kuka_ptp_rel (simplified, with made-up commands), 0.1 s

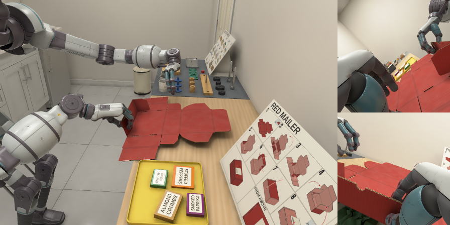R joints 43 45 -39 133 4 -57 64, 633 -82 896, 41 35 -84, 89 5 45, 3, tips 22 45 152, 30 73 152, 7 65 155. L joints 82 41 -47 68 130 -74 -91, 826 194 953, 15 -58 -80, 12 81 -57, 42, tips 21 -27 153, 30 -89 155, 5 -89 155. Torso joints 440. Base. Camera 847 -1011 1460, -3 88 -47, 100 4 3

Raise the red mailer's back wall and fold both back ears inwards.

R: PTP_REL {A1 -0.34, A2 -0.05, A3 0.04, A4 0.02, A5 -0.58, A6 0.39, A7 0.06}
R: GRIP(0.0)
L: GRIP(41.9)
